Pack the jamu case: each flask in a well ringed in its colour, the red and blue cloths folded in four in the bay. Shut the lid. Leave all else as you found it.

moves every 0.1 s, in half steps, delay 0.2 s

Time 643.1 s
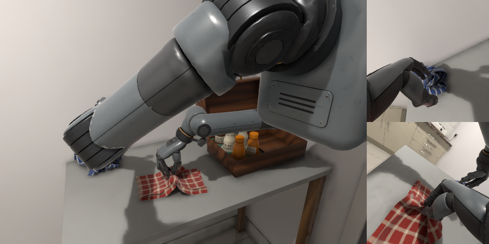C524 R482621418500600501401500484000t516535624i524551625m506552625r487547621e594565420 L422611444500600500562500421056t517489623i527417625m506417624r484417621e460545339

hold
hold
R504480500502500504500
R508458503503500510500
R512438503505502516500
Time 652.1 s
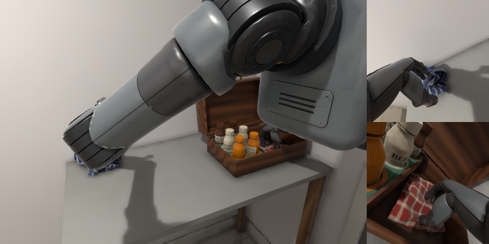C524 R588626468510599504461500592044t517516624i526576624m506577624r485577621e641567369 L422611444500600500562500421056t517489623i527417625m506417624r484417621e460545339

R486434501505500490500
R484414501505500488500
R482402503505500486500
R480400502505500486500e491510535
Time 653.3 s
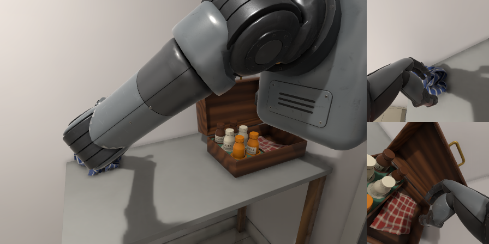C524 R581585468529595511461501592044t517516624i526577624m506577624r485577621e634571381 L422611444500600500562500421056t517489623i527417625m506417624r484417621e460545339

R498500500 Lt500497500i500503500m500503500r500503500
R484500493500498504500 L502504502t500495500i499508500m500508500r500505500
R465498481497494508500 L504508504t500495500i499506500m500510500
R442496468493492512500 L506514504500498502500t500496500i500505500m500505500r500505500
R425496456491492515500e474508502 L508518505t500496500i500504500m500503500r500505500
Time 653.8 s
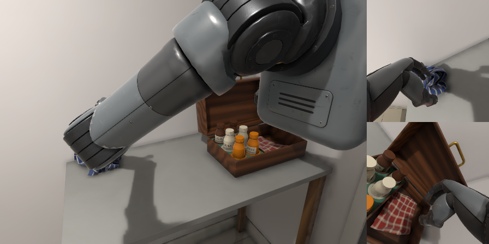C524 R578585467527596511460500592044t517516624i526577624m506577624r485577621e633572381 L423611444500600500562500421048t517486624i526422625m506422624r485421621e460545339

R413496451491490517500e483506515 L510522507t500496500
R408496447489488517500e485504519 L507522509t500496500
R408498445489488519500e477504514 L506524506t500493499i500504499m500502499
R410500445489490519500e482504523 L506526504500498500500t500499500i500501500m500501500
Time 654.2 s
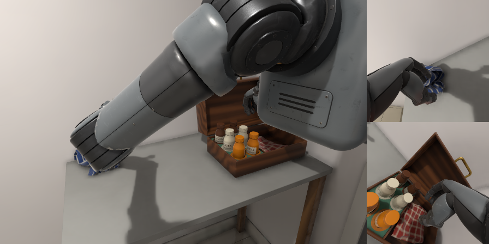C524 R561584457515599507454501589044t517516624i526577624m506577624r485577621e628573383 L424615445499600500562500422039t517482624i526426625m506426624r485426621e462547342

R410502445489490517500e482504525 L502526500t500495499i500504500m500502500
R412504445491490515500e484502531 L500524500500500500500t500502501i500499501m500500501
R410506441491490517500e476504522 L500526500
R412506443491490517500e474504522 L500526500i500498500m500499500
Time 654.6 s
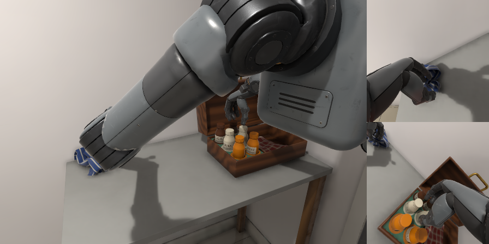C524 R540584445502600499446502584044t517516624i526577624m506577624r485577621e624574389 L425621446499600500563500422032t517477623i526429625m506428624r485426621e465549344

R414504443491490515500e474500530 L500524500t500501500
R422506448491492513500e479496543 L500520500
R437506459493494512500e482498531 L500516500
R460504475495496508500e483500511 L502512500
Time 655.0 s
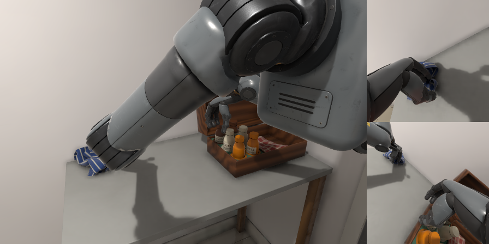C524 R521585432491599492440501580044t517516624i526577624m506577624r485577621e618574395 L425626446500600500563500422036t517480624i526428625m506427624r485426621e467550346

R479500486 L502506500
L500502498
R500500500500500502500
hold
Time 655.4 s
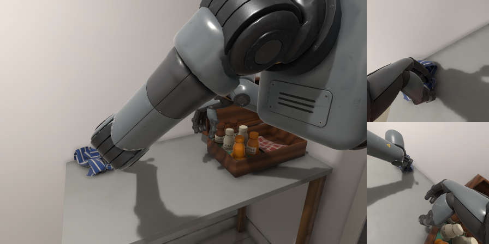C524 R513586427487599489438500579044t517516624i526577624m506577624r485577621e616574397 L425629446499600500563500422036t517480624i526427625m506427624r485426621e467551347

hold
hold
hold
hold
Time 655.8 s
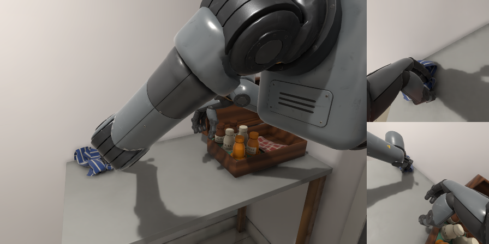C524 R513586427486598489438500579044t517516624i526577624m506577624r485577621e616574397 L425629446499600500563500422036t517480624i526427625m506427624r485426621e467551347

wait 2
L500506500t500494500i500505500m500505500r501506500
L500512500
L502510500i500505500r501506500
Lt500495500i500505500m500504500r501506500
R500500500 Lt500496500i500505500m500504501r501506500
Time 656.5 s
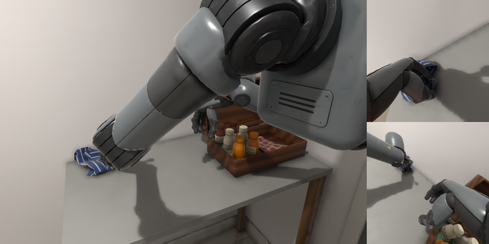C524 R513586427486598489438500579044t517516624i526577624m506577624r485577621e616574397 L425629446499600500563501422026t517474624i525432625m506431624r486432621e468551347

Lt500496500i500505500m500504501r501506499
Lt500495500i499505500m500504501r501506499
Lt500495500i499505500m500504500r501506500
Lt500495500i499506500m500504500
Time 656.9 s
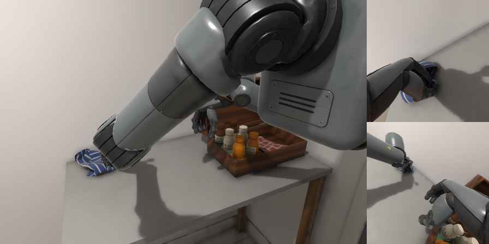C524 R513586427486598489438500579044t517516624i526577624m506577624r485577621e616574397 L425629446499600500563501422016t517470624i525438625m506436624r486439621e468551347

Lt500495500i499506500m500504501r500505500
Lt500495500i499506500m500504501r501506500
Lt500494500i499507500m500504501r501506500
Lt500494499i499507499m500505500r501506500
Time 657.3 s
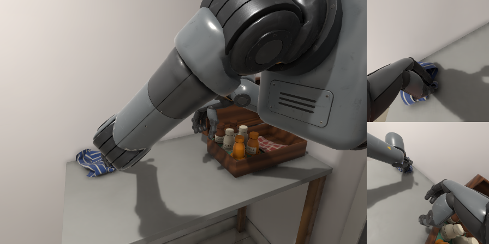C524 R513586427486598489438500579044t517516624i526577624m506577624r485577621e616574397 L425629447499600500563501422004t517464624i524445625m506442624r487445621e468551347

Lt500494499i499507498m500505500r500505499
Lt500493499m500505500
Lt500497499i500503499m500501500
Lt502482493i499511496m500504498r500501500
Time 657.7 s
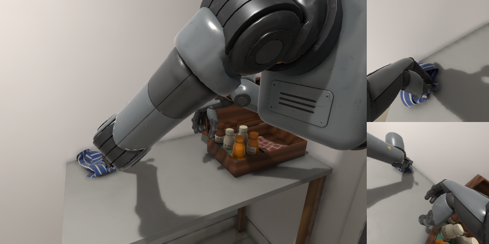C524 R513586427486598489438500579044t517516624i526577624m506577624r485577621e616574397 L425629447499600500563501422000t517462624i524448625m506447624r487452621e468551347

Lt505467484i498521491m500508496
Lt507458475i498527486m500511494
hold
Lt508463478
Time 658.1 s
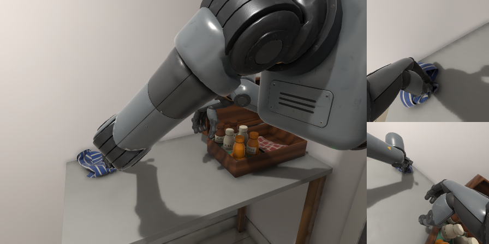C524 R513586427486598489438500579044t517516624i526577624m506577624r485577621e616574397 L425630446499600500563500422000t515457623i524450625m506451622r487452621e468551347

hold
L500502500
L500490500
L500472500
L500462500
L500460500
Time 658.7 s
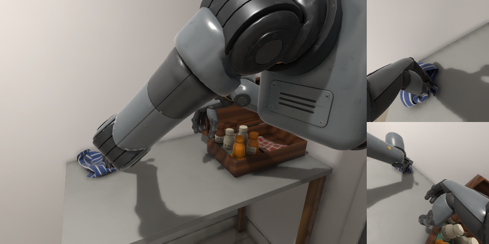C524 R513586427486598489438500579044t517516624i526577624m506577624r485577621e616574397 L425628446499600500563500422000t514454622i524450625m506448623r487453621e467550346

L500474500
hold
hold
hold
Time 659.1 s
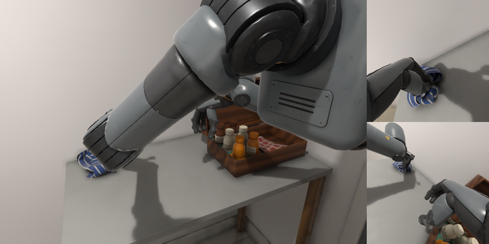C524 R513586427486598489438500579044t517516624i526577624m506577624r485577621e616574397 L425622446499600500563500422000t514454622i524450625m506448623r487453621e465549344

hold
hold
R496504506498500504500t500504500i500496500m500496500r500496500 L511484493502502500500
R489510511496500506500t500510499i500495500m500498500 L521466484502504500500
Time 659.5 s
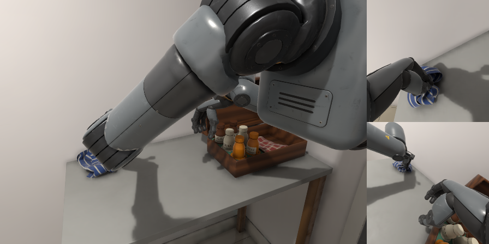C524 R513586427486598489438500579044t517516624i526577624m506577624r485577621e616574397 L425622446499600500563500422000t514454622i524450625m506448623r487453621e465549344

R483516519493502510500t500502500i500499500r500498500 L532446470504506502500
R476522524491502515500t500506499i500497500m500498500r500499500 L545430463504508502500
R472528530487504519500t501517496i499490498m500494499e503500508 L551420458504508502500e476478426
R469530534484504521500t500502500i500499500m500499500e503498518 L553418456506510502500e477472428
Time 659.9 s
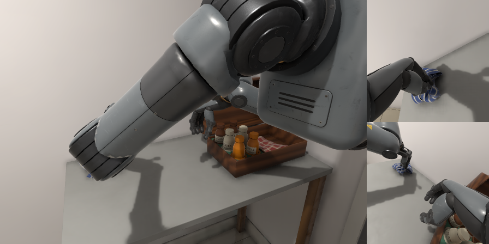C524 R508590431479596484439500579035t517522623i526573624m506574624r485574621e616574397 L432611441498600503559503420000t514454622i524450625m506448623r487453621e461548332

R467532540484504521500t500494501e500496522 L553416456506510502500e481470432
R465534539486504521500i501506501e498496522 L553414460506510502500t509466479e484466441
R465534537486504523500 L547408463506512502500
R465534537486504523500 L541404467504512502500
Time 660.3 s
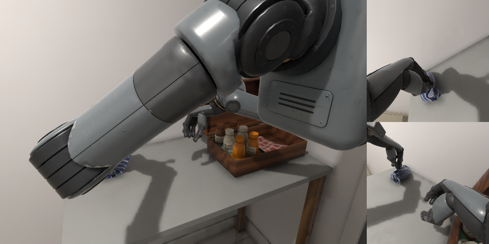C524 R501596438464590474441500581033t517523623i526572624m506573624r485574621e616573401 L444592432495600508553509416000t514454622i524450625m506448623r487453621e457541317

R465534537484504523500 L528398476504512502500
R465534537484504521500 L517394485506512502500
R469530536487504519500e486494527 L509394493506512502500
R474526528489504517500e493492536 L502404498504510502500
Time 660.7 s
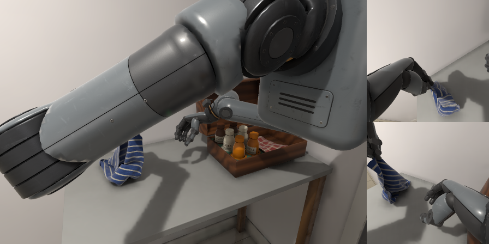C524 R492603446450579465443500582035t517521623i526573624m506573624r485574621e612573404 L450570427494599513545514412000t514454622i524450625m506448623r487453621e453531309

R480520521493504514500e494492526 L500424500504508502500
R487512515495502508500e493496512 L500446500
R493506508e494498504 L500472498502502500500
Re498500500
